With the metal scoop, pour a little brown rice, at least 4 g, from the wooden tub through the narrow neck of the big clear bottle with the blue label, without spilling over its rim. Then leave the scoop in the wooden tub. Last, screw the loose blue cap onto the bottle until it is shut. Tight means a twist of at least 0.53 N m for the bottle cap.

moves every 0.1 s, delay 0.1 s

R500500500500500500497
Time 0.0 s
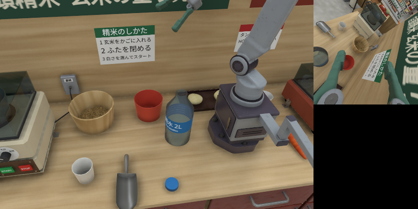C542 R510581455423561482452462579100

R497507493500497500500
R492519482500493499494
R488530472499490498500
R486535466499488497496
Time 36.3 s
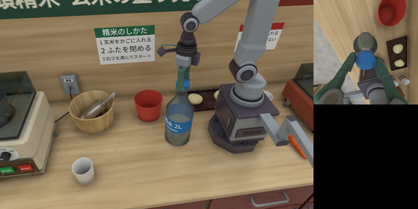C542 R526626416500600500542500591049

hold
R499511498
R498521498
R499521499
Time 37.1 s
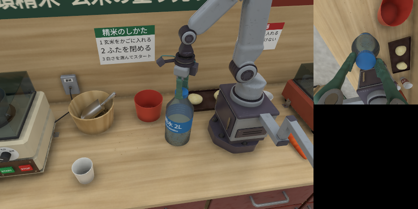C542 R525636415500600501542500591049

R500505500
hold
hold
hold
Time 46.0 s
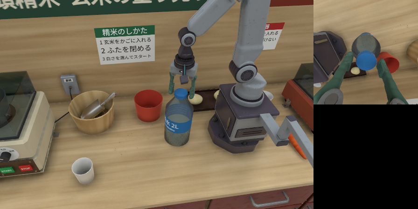C542 R525637415500600500407500536072

R500497500500500500505
R500487500
R499476500500500500507
R499465500
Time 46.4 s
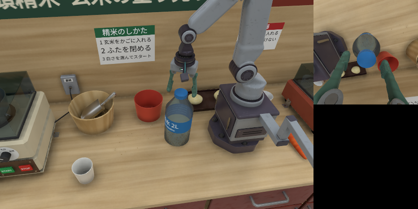C542 R525632415500600500407500536086

R500459500500500500503
R500464500
R500474500
R500487500
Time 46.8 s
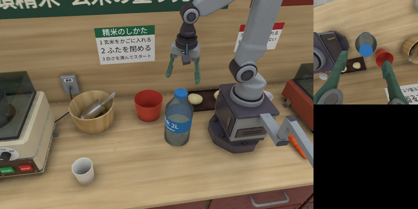C542 R525618415500600500407500536089

hold
hold
hold
hold
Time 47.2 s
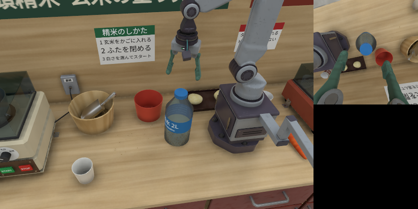C542 R525616415500600500407500536089

hold
hold
hold
hold
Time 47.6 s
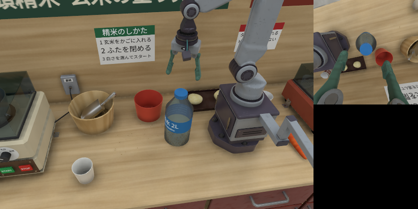C542 R525616415500600500407500536089

hold
hold
hold
hold
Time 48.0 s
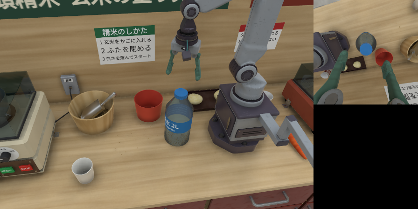C542 R525616415500600500407500536089

done
